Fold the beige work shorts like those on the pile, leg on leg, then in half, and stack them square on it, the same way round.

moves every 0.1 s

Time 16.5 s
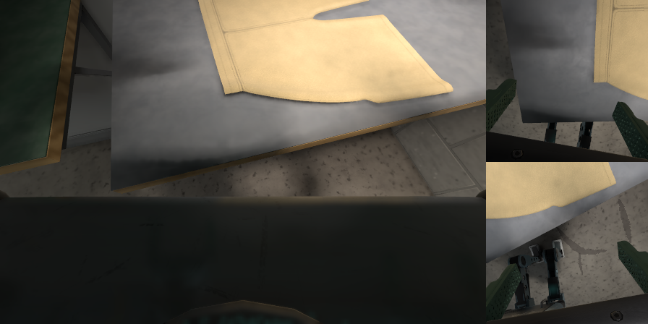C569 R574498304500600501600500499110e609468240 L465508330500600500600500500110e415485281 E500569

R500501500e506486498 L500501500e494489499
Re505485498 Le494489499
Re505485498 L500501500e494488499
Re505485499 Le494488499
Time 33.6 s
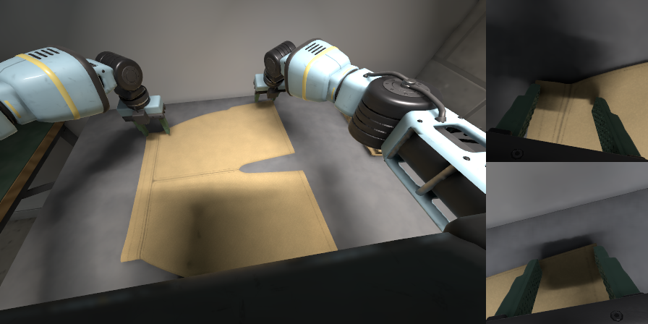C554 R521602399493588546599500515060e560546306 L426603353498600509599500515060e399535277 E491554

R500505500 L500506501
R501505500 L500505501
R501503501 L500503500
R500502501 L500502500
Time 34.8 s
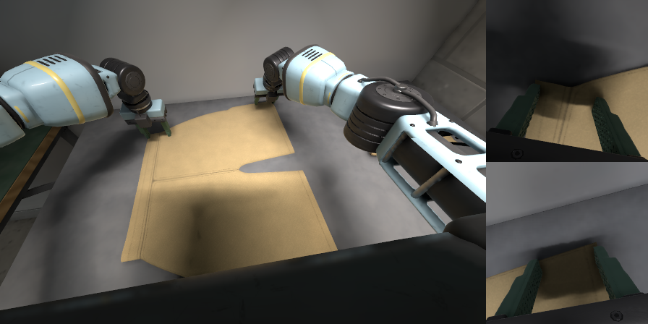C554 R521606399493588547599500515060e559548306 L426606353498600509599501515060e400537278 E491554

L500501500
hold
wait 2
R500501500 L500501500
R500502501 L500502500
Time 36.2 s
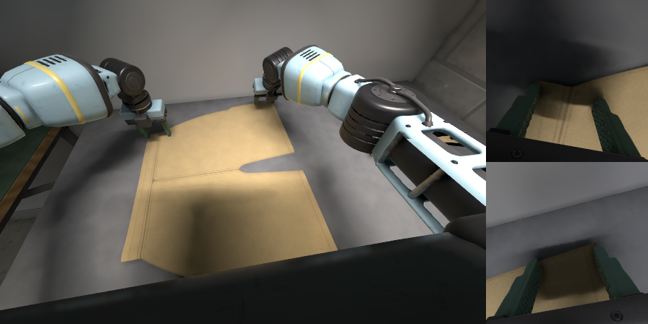C554 R520606400493588547599500515060e557548306 L426606353498600509599500515060e400537278 E491554

R500504500500500500495 L500504500500500500495
R499504500 L501504500
R498504500499500500495 L502504501499500500495
R497504500 L503504501
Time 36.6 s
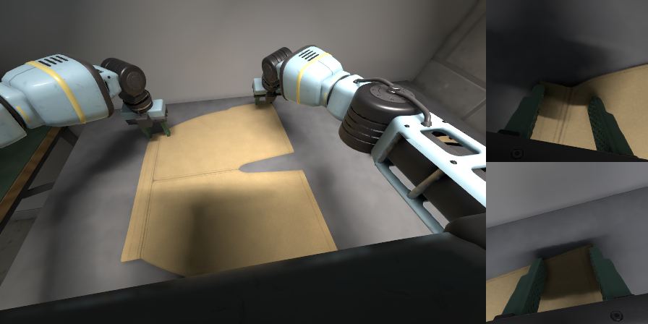C554 R520606400494588547599499515050e557548306 L426606353498600509599501515050e400537278 E491554

R497504500499500501495 L503504501500500500494
R497505500 L503504501
R497505500500500500495 L503504500500500500496
R496505499 L504504501
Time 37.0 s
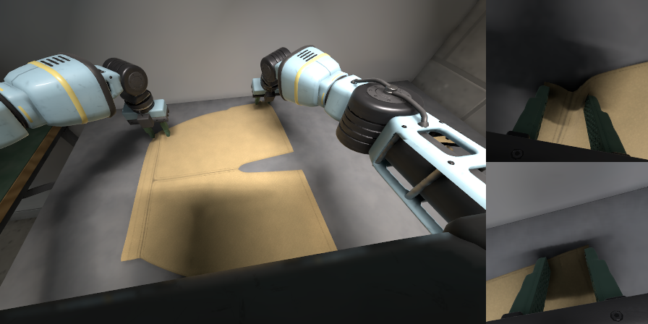C554 R519606400494588547599499514041e555548305 L427606354498600509599501516041e401537278 E491554

R496505499499500500494 L503504501500500500494
L504504501
R497505500499500501495 L503504501499500500495
R497505499 L504504501
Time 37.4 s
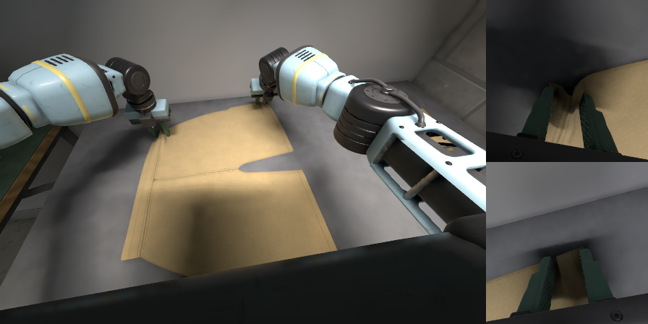C554 R518606400494588547599500514030e554548305 L429606354498600509599501516030e402537279 E491554

R497505499500500500495 L503504501500500500495
R496505500 L503504501
R496505500499500500495 L503504501500500500495
R496505499 L504504501
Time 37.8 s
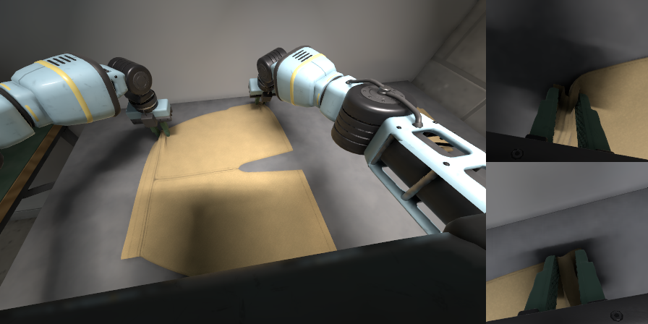C554 R517606400494588547599499514020e553548305 L430606354498600509599501516020e402537279 E491554

R497505499499500501495 L503504501500500499495
R497505499 L504504501
R497505499499500500494 L503504501500500500494
R496505499 L504504501
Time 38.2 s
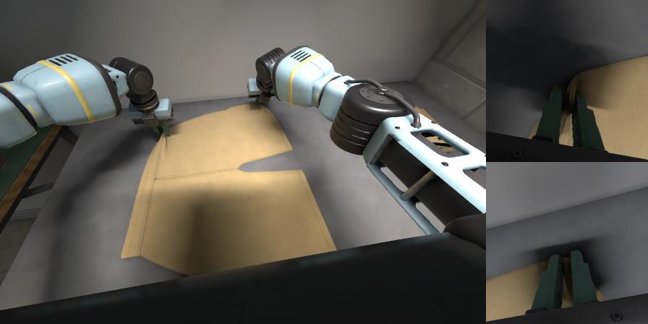C554 R515606400494588547599499514011e552548305 L431606354498600509599501516013e403538279 E491554

R497505500499500500496 L504504501500501500495
R497505500 L504504501
R497505500500500500495 L504504501500500500494
R497505499 L504504501500500500494
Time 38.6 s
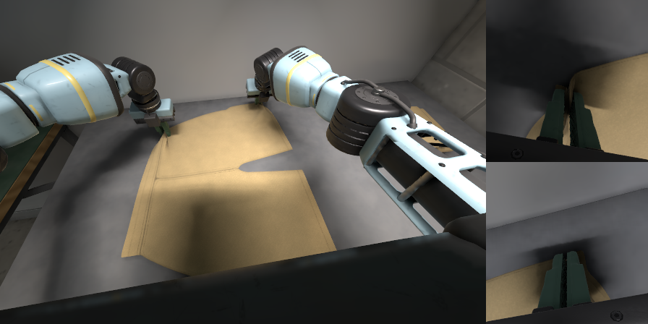C554 R514606400494588548599499514003e551548305 L432606354498600509599501515008e403537280 E491554

L503504501
R499506500
hold
R499505499
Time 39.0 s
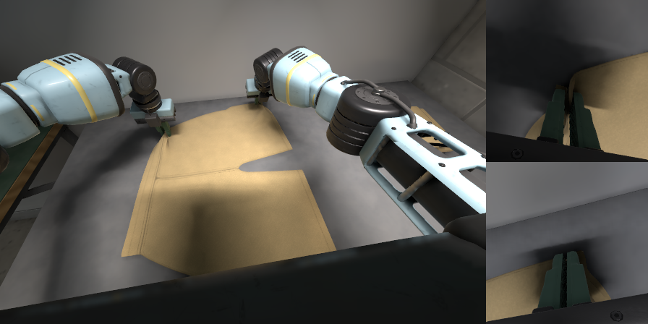C554 R514606400494588548599499514003e551548305 L433606354498600510599501515008e404537280 E491554

hold
hold
R499506500
hold
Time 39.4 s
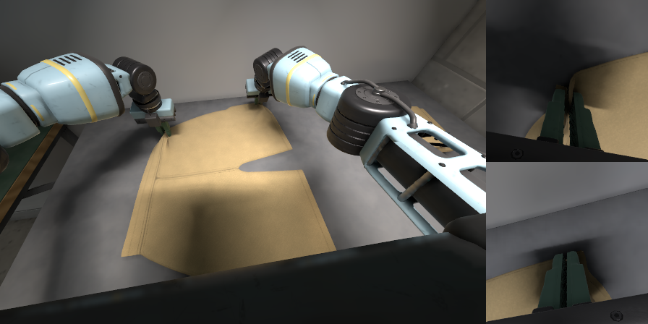C554 R514606400494588548599499514003e551548305 L433606354498600509599501515008e404537280 E491554

hold
hold
R500498497498499501500 L501499500500500499500
R501490494 L501494499
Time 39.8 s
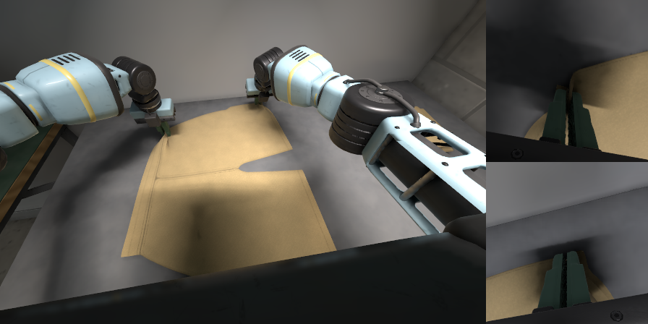C554 R514605398493588546599500515003e552548305 L433605354498600509599500515005e403537279 E491554

R502481493 L501489497501500499500
R502477491500500501500 L501486495503500500500
R502475489 L501485494503500500500
R502475487501500500500 L501485493503500500490
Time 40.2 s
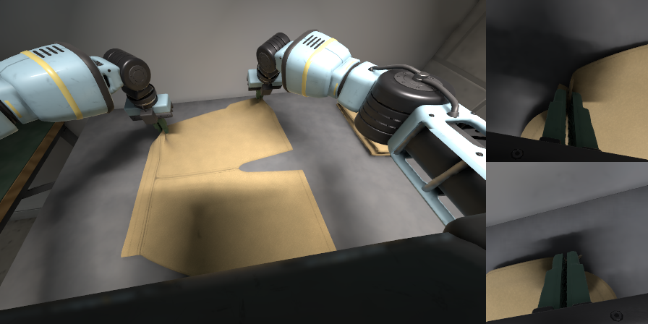C554 R515595394492588547599501515003e563543306 L433600352499599513599499515005e399534277 E491554

R502474485501500500500 L501484492503500500500
R503473483e525482498 L501483490503500500500
R504472481501500500500 L501483489503500501500
R504472479501500500500 L502483488504500501500
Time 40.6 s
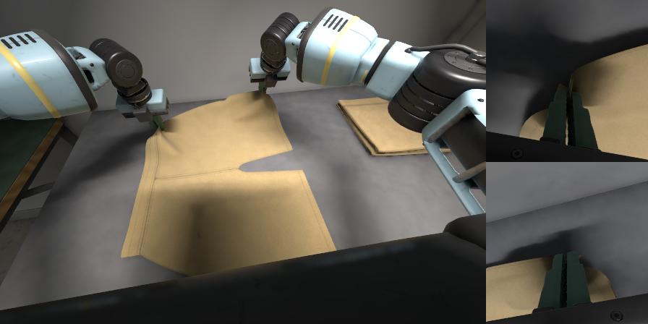C554 R516583387492587549599500515003e574536305 L434592347498598518599500515004e394530274 E491554

R504472478 L502483487504500501500e487485490
R504472476501500501500 L502483486504500500500
R504473475 L502484485504500500500
R504473474501500500500 L502484485504500501500
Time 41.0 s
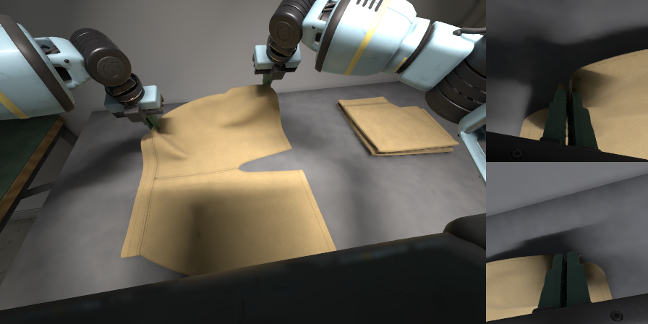C554 R518571376491586550599501515003e584530303 L435585341497597525599499515004e388524269 E491554

R504474473e519483493 L502484485504500501500
R504474472501500500500 L503485483504500500500
R505475471501500500500 L503485483504500501500
R505476470501500500500 L503485483504500501500
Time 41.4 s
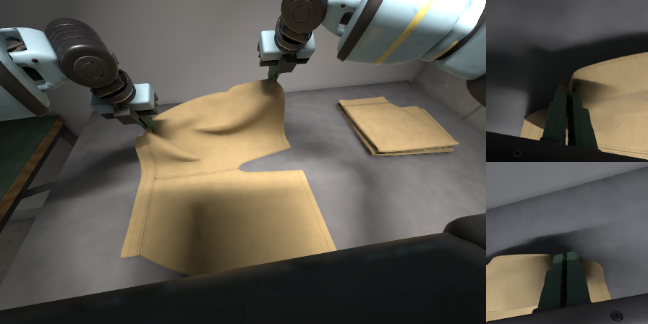C554 R520560364491585552599501515003e592524300 L436579334496595531599500515004e384520264 E491554

R505478469501500500500 L503486483504500501500
R505478469 L502487482504500500500
R505480469501500500500e514487491 L502487482504500500500e492490488
R505480469 L502488482504500501500
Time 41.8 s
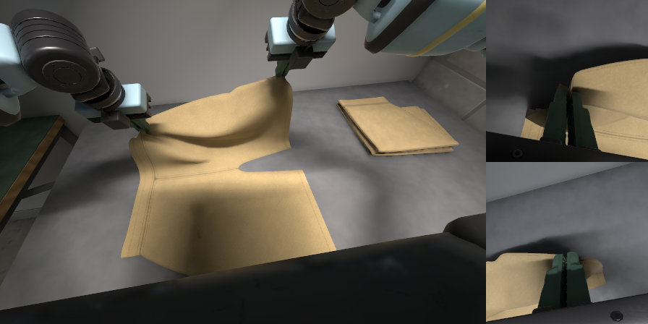C554 R522551350491584554599500515003e598519296 L437573326495593537599499515004e379517259 E491554

R505482469501500500500 L503489482503500501500
R505485469 L503491482503499500500
R505486470 L503491483503500500500
R505487471500500500500 L502492483503500501500
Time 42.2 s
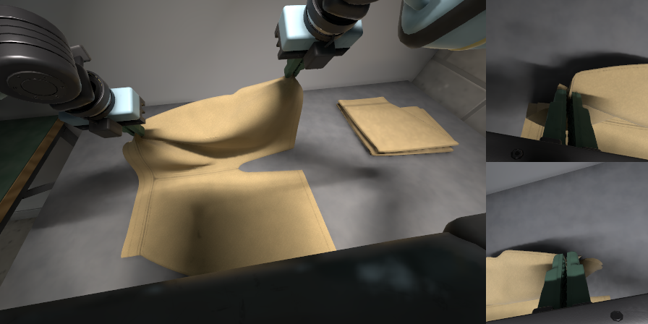C554 R524544337491583555599501515003e603515293 L438569318494591542599499515004e376515255 E491554

R504489473501500500500e509491492 L503494484503500501500
R504492475e507490492 L503495485
R504494477 L502496486502500500500
R503496480500500500500 L501497488502500500500
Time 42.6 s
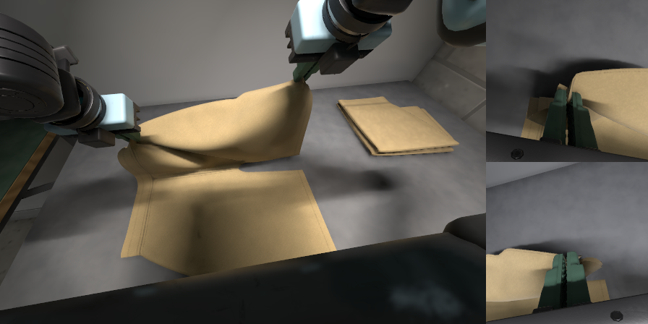C554 R526541326491583556599501516003e606512290 L439567312494589545599499515004e375514252 E491554

R502498488 L501499493
hold
R500500500
hold
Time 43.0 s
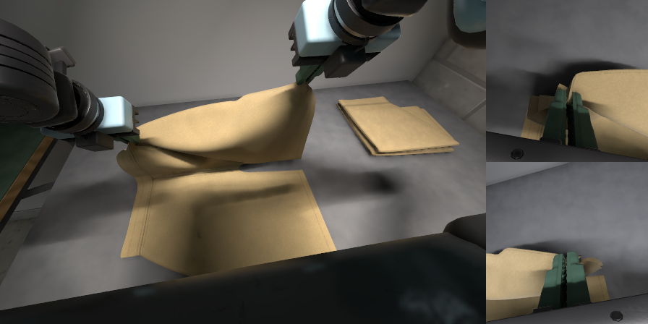C554 R526540324491583556599501516003e607511289 L439567311494589546599499515004e374514251 E491554

hold
hold
hold
hold
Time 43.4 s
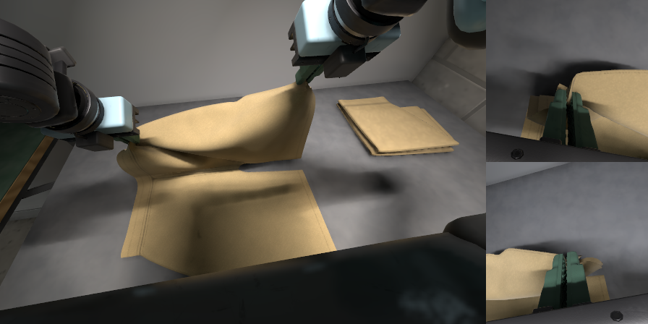C554 R526540324491583556599501516003e607511289 L439567311494589546599499515004e374514251 E491554

hold
hold
hold
hold
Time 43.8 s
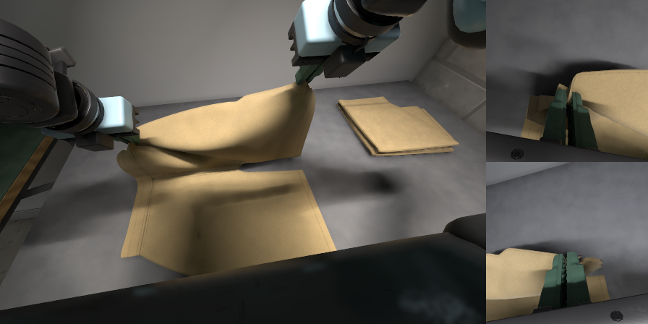C554 R526540324491583556599501516003e607511289 L439567311494589546599499515004e374514251 E491554

hold
hold
hold
hold
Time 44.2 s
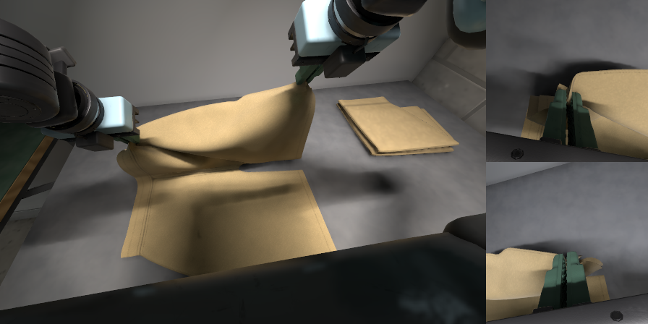C554 R526540324491583556599501516003e607511289 L439567311494589546599499515004e374514251 E491554

hold
hold
hold
hold
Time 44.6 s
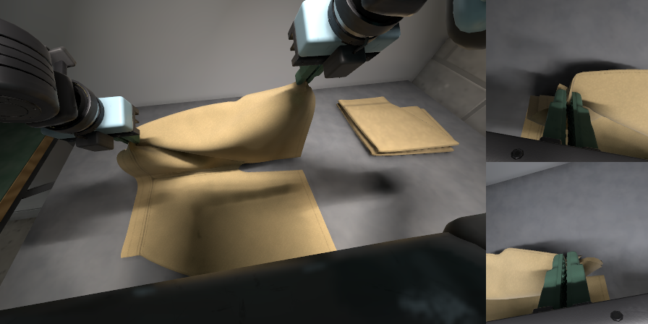C554 R526540324491583556599501516003e607511289 L439567311494589546599499515004e374514251 E491554

hold
hold
hold
hold
hold
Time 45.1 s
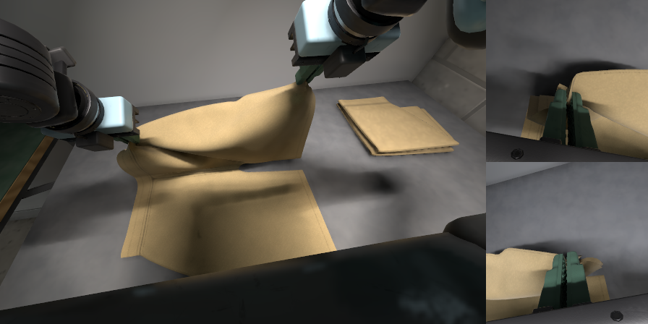C554 R526540324491583556599501516003e607511289 L439567311494589546599499515004e374514251 E491554

hold
R500500501 L500500501 B499500500
R500500502 L499500503 B498500500
R499500503 L499500503 B497500500
